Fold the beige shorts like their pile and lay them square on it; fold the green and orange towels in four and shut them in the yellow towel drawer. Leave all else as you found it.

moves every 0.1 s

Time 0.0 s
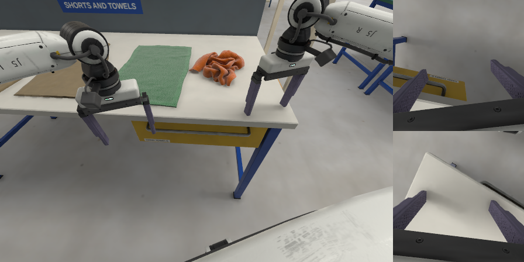C549 R561587355500600500405500468128e616529305 L453595331500600500405500468128e405523273 E482549

hold
E510498
E534493
E568486
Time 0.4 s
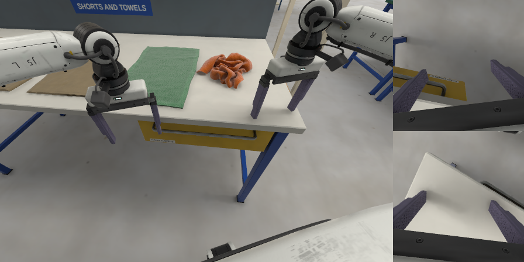C548 R570587350500600500403500475128e621530296 L460595334500600500403500475128e408523280 E486548

E599480
E619476
E622475
E606478
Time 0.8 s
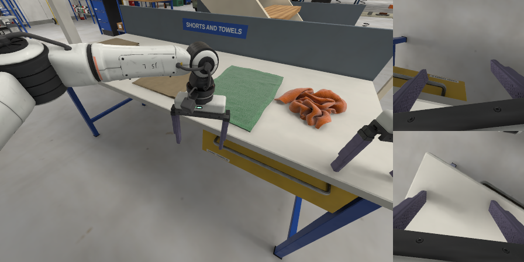C542 R617589304500600500403500524128e637531233 L513597342500600500403500524128e442525319 E514542

E575485
hold
hold
hold
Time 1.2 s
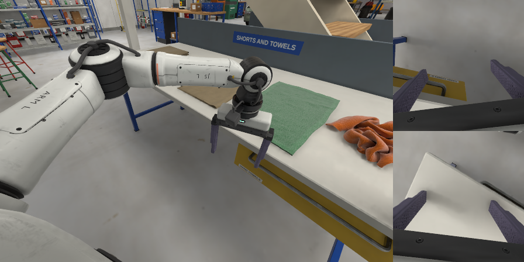C540 R629590281500600500409500542128e634532206 L534597338500600500409500542128e460525329 E526540

hold
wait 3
R500499500 L500499500
R500495500e500495500 L500495500e500495500
R500489500e500489500 L500489500e500489500
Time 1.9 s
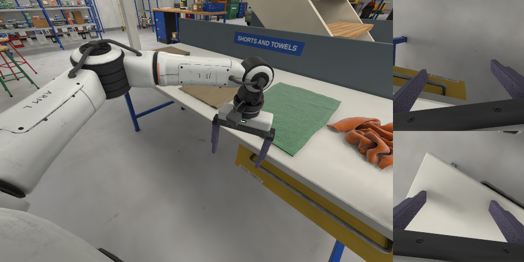C540 R629589280500600500410500543128e634533206 L534597338500600500410500543128e460526329 E526540

R500484500e500483500 L500484500e500483500
R500480500e500480500 L500480500e500480500
R500476500e500478500 L500475500e500478500
R500473500e500477501 L500473500e500476500
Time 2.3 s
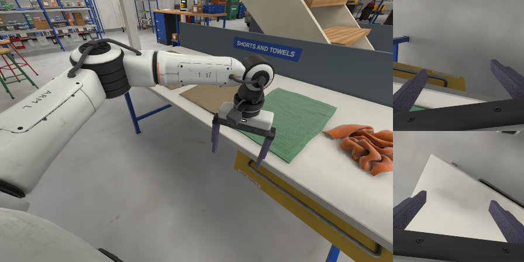C540 R629588280500600500410500543128e634533206 L535596338500600500410500543128e460526329 E526540

R500474500e500477501 L500475500e500476500
R500478500e500478500 L500478500e500478500
R500480500e500478500 L500480500e500479500
R500479500e500479500 L500479500e500479500
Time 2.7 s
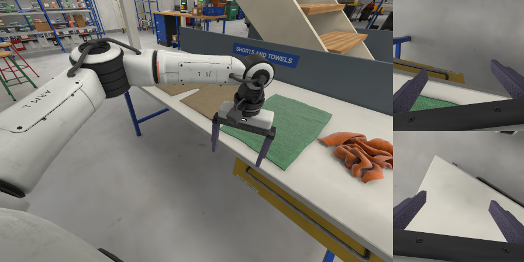C540 R629588280500600500410500543128e634533206 L535596338500600500410500543128e460526329 E526540

R500478500e500479500 L500478500e500479500
R500479500e500479500 L500478500e500479500
R500481500e500479500 L500481500e500479500
R500481500e500479500 L500481500e500479500
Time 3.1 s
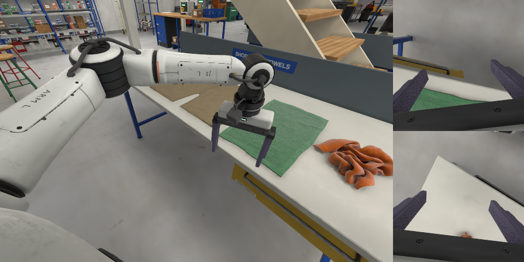C540 R629588280500600500410500543128e634533206 L534596338500600500410500543128e460526329 E526540

R500478500e500479500 L500478500e500479500
R500478500e500479500 L500478500e500479500
R500479500e500479500 L500479500e500479500
R500480500e500479500 L500480500e500479500
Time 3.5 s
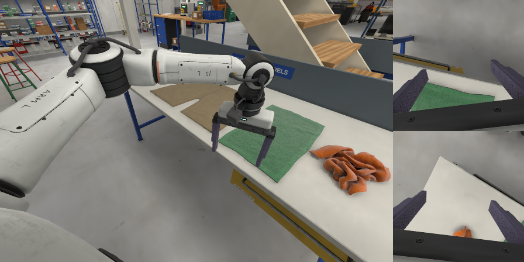C540 R629588280500600500410500543128e634533206 L535595338500600500410500543128e460526329 E526540

R500480500e500480500 L500480500e500480500
R500481500e500481500 L500481500e500481500
R500482500e500481500 L500482500e500481500
R500485500e500482500 L500485500e500482500
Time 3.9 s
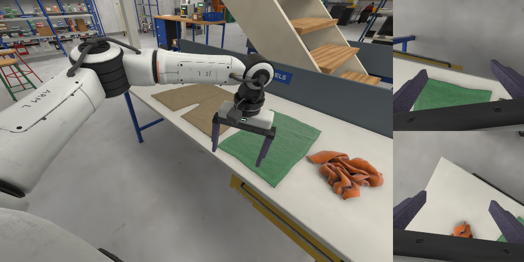C540 R629588280500600500410500543128e634533206 L535596338500600500410500543128e460526329 E526540

R500490500e500485499 L500490500e500486500
R500495500e500492499 L500495500e501494501
L500499500e500498500
hold
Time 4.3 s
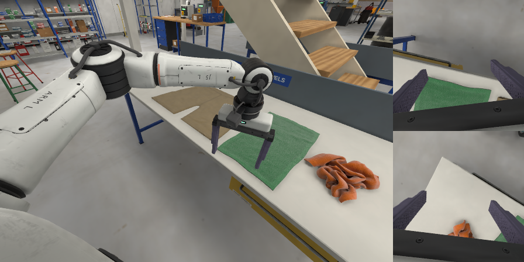C540 R629590280500600500410500543128e634532206 L534597338500600500410500543128e460525329 E526540

hold
hold
R496504494 L482502498
R492508489 L465504496
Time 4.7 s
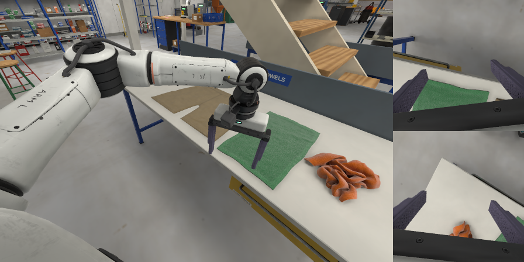C540 R628591279500600500410500543128e634532205 L529598337500600500410500543128e457525329 E526540

R490509486 L457505496
R490508486 L458505496
R491509486 L459505496
R491509487 L459505495
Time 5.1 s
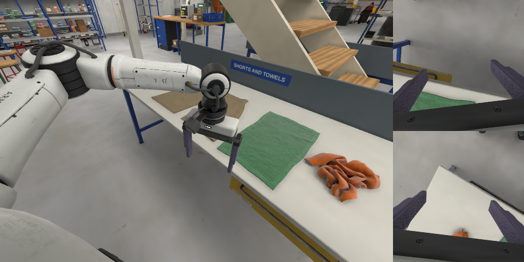C540 R624594273500600500409500543128e634534199 L511600335501600500410500543128e438526329 E526540

R491509486 L458505495
R491509486 L458505496
R491509487 L459505496
R491509487 L459505495
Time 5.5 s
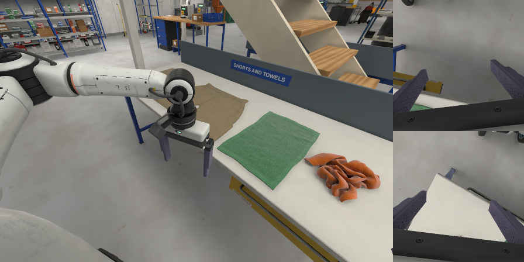C540 R620598267500600500410500543128e634535194 L493602333501600500410501543128e420528325 E526540

R491509486 L458505495e461501483
R490509486 L458505495
R490509486 L459505496
R491509486 L459506496
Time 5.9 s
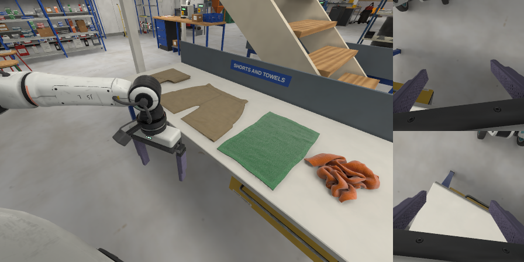C540 R616603261500600500410500543128e633536188 L475605331501600500410500543128e403530317 E526540

R491509487 L459506495
R491509487 L458505495
R491509486 L458505496
R492508487 L462505496
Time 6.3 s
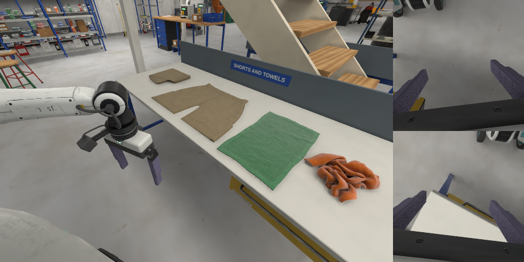C540 R612607255500600500409500543128e632537183 L457607329501600500410501543128e388534303 E526540

R495505493 L477503497
R498502498 L492501499
hold
hold
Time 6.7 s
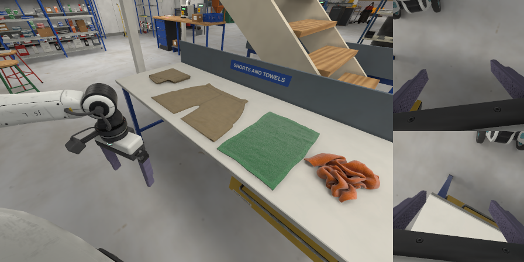C540 R611608254500600500410500543128e632537181 L453608328500600500410500543128e384535298 E526540

E498502
E483519
E457548
E429579
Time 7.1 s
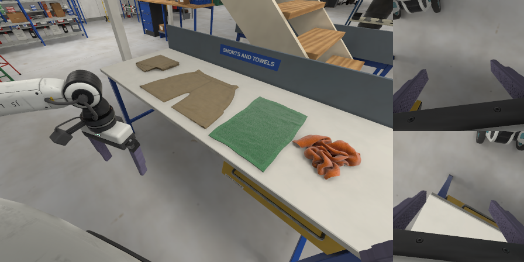C546 R609606266500600500406500533128e636535196 L444606324500600500406500533128e378533287 E520547

E414596
E418591
E441565
hold
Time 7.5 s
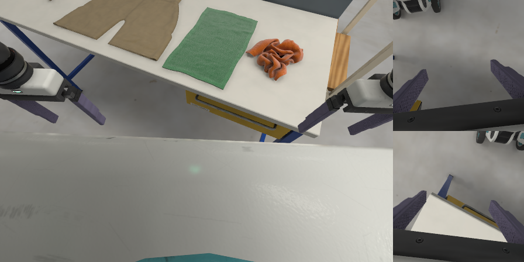C567 R593601303500600500400500502128e641530246 L418601306500600500400500502128e368528250 E501567

hold
hold
hold
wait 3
E488491
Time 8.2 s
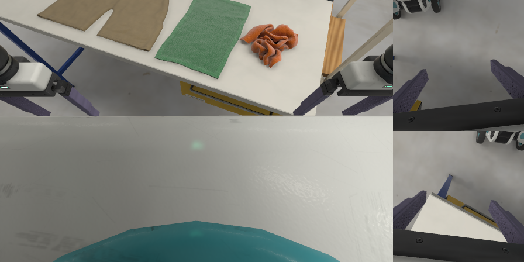C568 R591601306500600500400500499128e641530250 L416601304500600500400500499128e368528247 E500569

E462470
E432447
E412432
E414433
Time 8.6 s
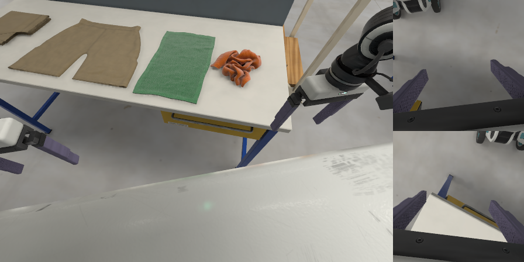C558 R574603321500600500403500476128e635532277 L404603279500600500403500476128e370530212 E487559

E437451
hold
hold
hold
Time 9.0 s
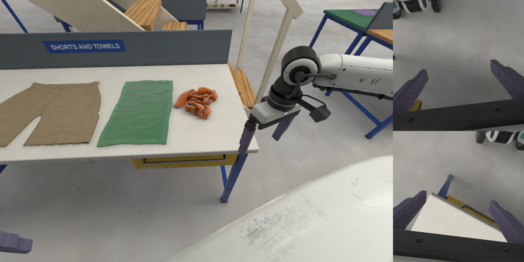C549 R554605331500600500410500456128e624535302 L397605254500600500410500456128e378533181 E474549

hold
hold
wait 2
B501500503
B502500509
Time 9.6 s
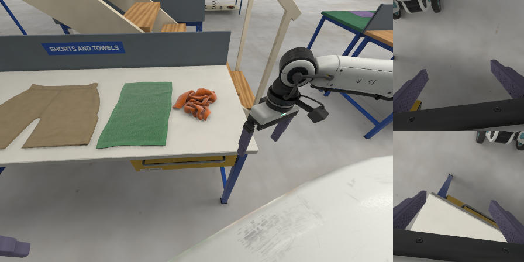C548 R554605331500600500410500456128e624535302 L397605253500600500410500456128e378533181 E474549

R500500500 L500500500 B503500517
B505500525
B506500532
R499500501 B508500540
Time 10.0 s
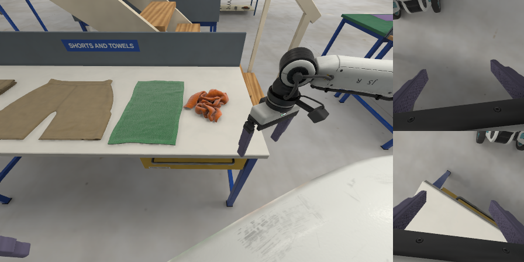C548 R554605331500600500410500456128e625535300 L397605253500600500410500456128e378533182 E474549

L500500499 B509501547
R499500500 L499500499 B511501554
B512501559
B513500565
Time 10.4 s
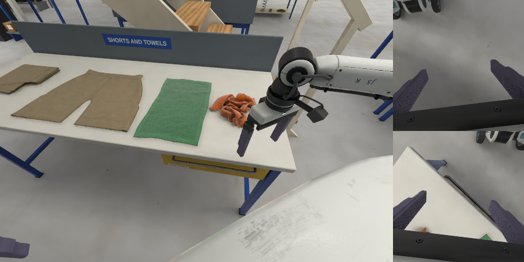C548 R554605331500600500410500456128e625535299 L397605253500600500410500456128e378533183 E474549

B514501569
B515501574
R499500500 B515501577
L500500499 B515501580
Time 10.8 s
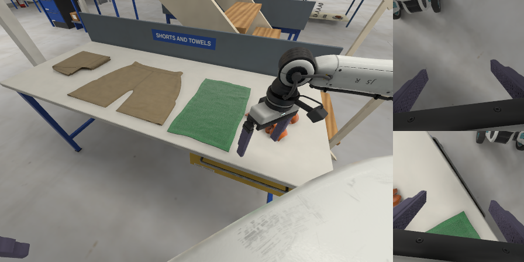C549 R554605331500600500410500456128e626535298 L397605253500600500410500456128e378533184 E474549

B516501581
B517501582
B517501583
B516502583
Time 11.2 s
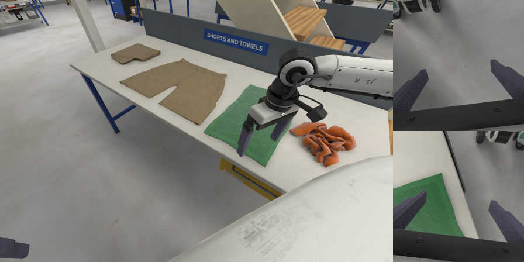C549 R554605331500600500410500456128e626535298 L397605253500600500410500456128e378533183 E474549

B516502581
B516501579
B515501576
B514501572
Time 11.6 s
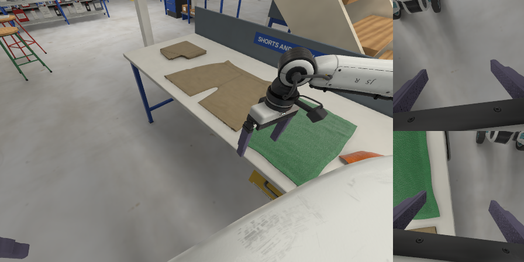C549 R554605331500600500410500456128e625535299 L397605253500600500410500456128e378533183 E474549

B513501568
B512500563
B512500558
R501500500 B511501551
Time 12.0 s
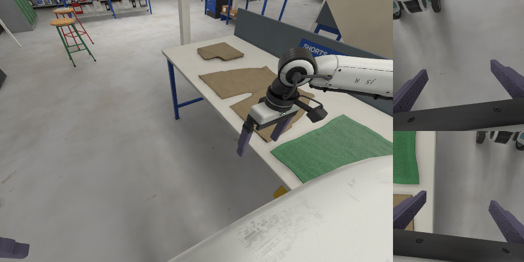C548 R554605331500600500410500456128e625535300 L397605253500600500410500456128e378533182 E474549

L500500501 B509501545
B507500538
B506500530
R501500500 L501500500 B504500522
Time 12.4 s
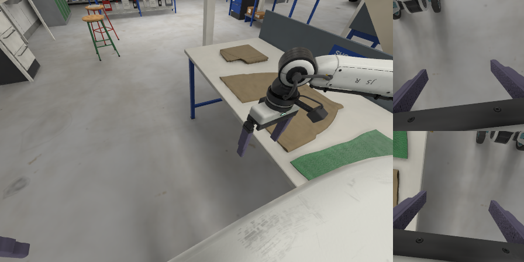C548 R554605331500600500410500456128e624535301 L397605253500600500410500456128e378533181 E474549

B503500515
R501500499 L500500501
B503500499
R501500500 B508500492
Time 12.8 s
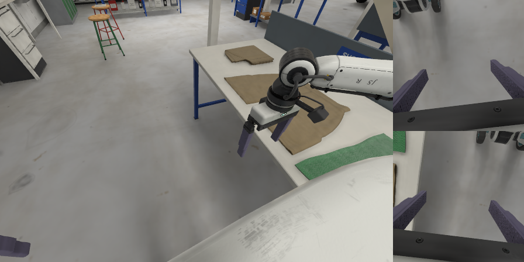C548 R554605331500600500410500456128e623535302 L397605254500600500410500456128e378533180 E474549

B516500486
B523500481
B530499475
B536499469
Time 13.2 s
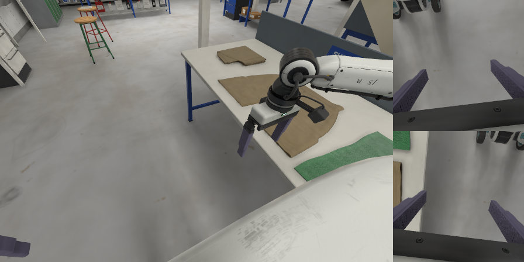C548 R554605331500600500410500456128e623535302 L397605254500600500410500456128e380533178 E474549

B542499464
B548498459
L500501501 B553498455
R501501500 B558497451
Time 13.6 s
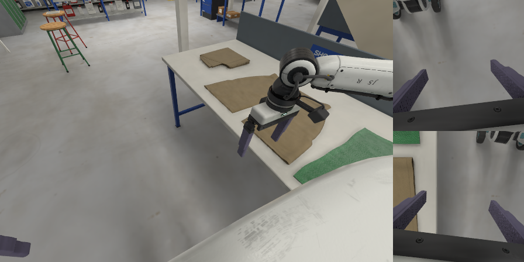C548 R554605331500600500410500456128e623535301 L397605254500600500410500456128e380533176 E474549

B562497447
B565497444
B567496442
B570496440
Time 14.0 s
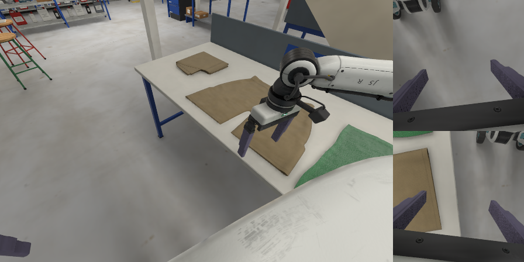C548 R554605331500600500410500456128e624535301 L397605254500600500410500456128e381533175 E474549

L501499501 B571496439
B572496438
B572496438
B571496439
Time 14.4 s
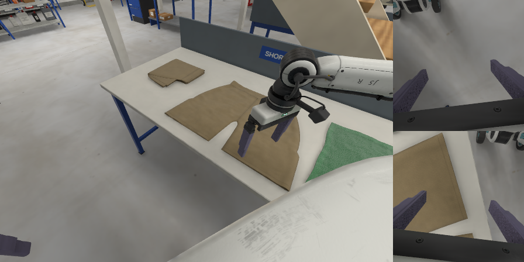C548 R554605331500600500410500456128e624535301 L397605254500600500410500456128e381533175 E474549

B569496440
B568496442
R501500500 B565496444
B561497447
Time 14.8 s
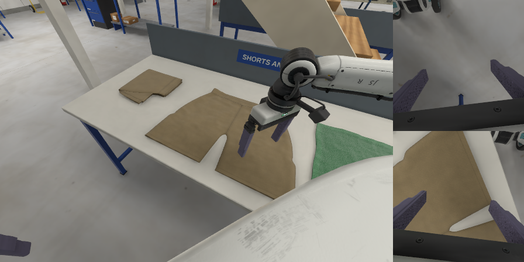C549 R554605331500600500410500456128e624535301 L398605254500600500410500456128e381533175 E474549

B557498451
B553498455
L500500499 B547498459
R500500500 B542498464
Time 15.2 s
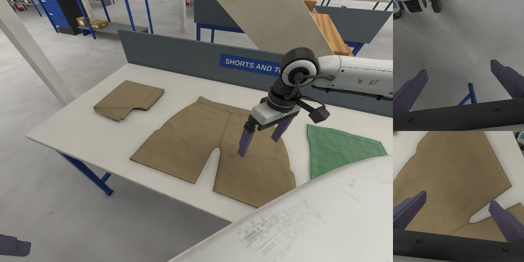C549 R554605331500600500410500456128e624535301 L397605254500600500410500456128e380533177 E474549

B536499469
L500500499 B529500475
B522500481
B516500487
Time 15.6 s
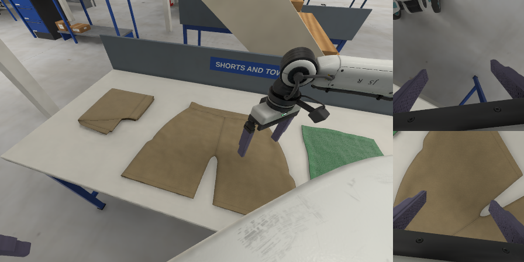C549 R554605331500600500410500456128e624535302 L397605254500600500410500456128e379533180 E474549

R500500500 B509500492
R499500500 L500500499
hold
hold
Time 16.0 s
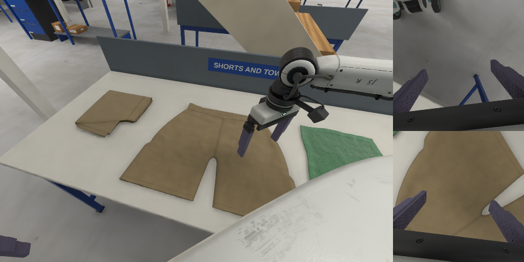C548 R554605331500600500410500456128e623535302 L397605253500600500410500456128e378533181 E474549

hold
hold
R496500505501501500500 L502500503500496500500
R491500510502502501500 L504500506500492500500
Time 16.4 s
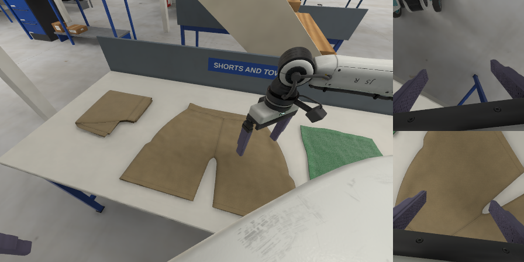C548 R553605332500600501410500457128e623535303 L398605254500600500412500452128e378533182 E474549

R489500514502502501500 L505500509500491500500
R490500514502502501500 L506500509500491500500
R490500513503502501500 L506500508500490500500
R489500513503502501500 L506500508500490500500
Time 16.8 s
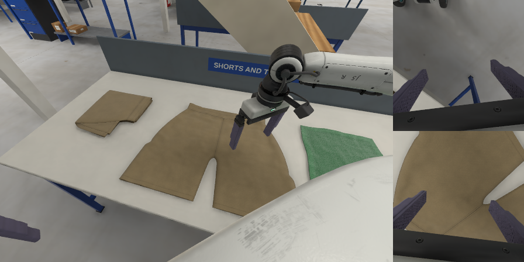C548 R548605338499600504409500459128e619535307 L400605258500600500420500440128e377532186 E474549

R488500515503502501500 L506501509500490500500
R488501516503502501500 L506501510500489500500
R488501516503502501500 L507500511500489500500
R488500516503503501500 L507500511500488500500
